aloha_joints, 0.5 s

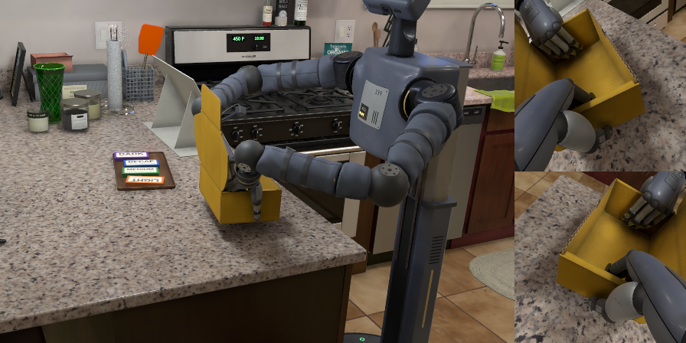R joints 75 40 -84 89 111 -66 -42, 496 -101 57, -23 -2 -97, 6 100 -4, 5, tips 17 37 124, 20 57 124, 5 58 124, -12 57 122, -28 57 110. L joints 65 37 -67 83 103 -81 -49, 511 127 60, -20 5 -98, 5 100 4, 5, tips 18 -36 123, 21 -55 124, 4 -57 124, -12 -57 121, -28 -56 110. Torso joints 756. Base. Camera 1084 1506 735, -36 -86 -35, -93 36 6
[1.139, 0.653, -1.165, 1.457, 1.803, -1.410, -0.856, 0.06, 0.018, -0.036, 0.123, 0.021, -0.055, 0.124, 0.004, -0.057, 0.124, -0.012, -0.057, 0.121, -0.028, -0.056, 0.110, 1.310, 0.696, -1.471, 1.551, 1.940, -1.158, -0.726, 0.05, 0.017, 0.037, 0.124, 0.020, 0.057, 0.124, 0.005, 0.058, 0.124, -0.012, 0.057, 0.122, -0.028, 0.057, 0.110, 0.756, 0.000, 0.000, 0.000]

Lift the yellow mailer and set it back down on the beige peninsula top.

[1.155, 0.563, -1.150, 1.189, 1.792, -1.437, -1.004, 0.00, 0.019, -0.050, 0.118, 0.020, -0.048, 0.122, 0.004, -0.056, 0.124, -0.012, -0.056, 0.120, -0.028, -0.055, 0.109, 1.304, 0.506, -1.437, 1.215, 1.951, -1.243, -0.910, 0.00, 0.017, 0.052, 0.118, 0.020, 0.050, 0.122, 0.004, 0.056, 0.123, -0.013, 0.054, 0.121, -0.027, 0.056, 0.109, 0.756, 0.000, 0.000, 0.000]
